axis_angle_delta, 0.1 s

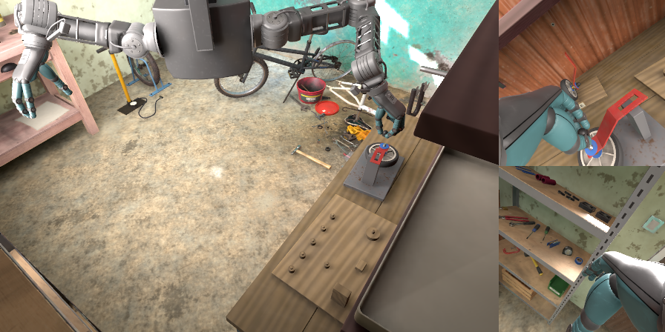R 454 -396 403, 9 12 -99, 85 -53 1, 96, tips 15 -12 123, 21 106 124, 4 106 125, -13 107 122. L 407 570 169, 0 0 -100, -62 -78 0, 10, tips 15 -35 125, 23 -59 125, 6 -61 126, -10 -42 57. Base. Camera 1237 128 882, -71 -1 -70, 5 100 -6

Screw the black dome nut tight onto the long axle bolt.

right position: 0.0 0.0 0.0; rotation: -0.95 0.26 -0.19 0.1
left position: -1.4 0.9 -2.8; rotation: -0.36 0.71 0.61 0.6; gripper: 0.0; thumb: -0.1 -0.7 -0.2; index: 0.0 0.2 -0.1; middle: 0.0 0.6 -0.2; ring: 0.0 0.0 0.0
base: 0.0 0.0 0.0
